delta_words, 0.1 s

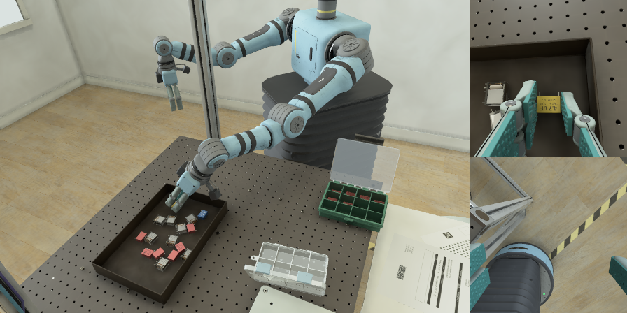R -290 628 1223, 0 100 0, -32 0 95, 120. L -218 687 718, -55 82 14, 44 14 89, 26. Camera 1519, -4 60 80, 100 7 0

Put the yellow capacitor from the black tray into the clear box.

R right 0 open 1 L right 6 up 16 near 1 tipaway 0 close 26
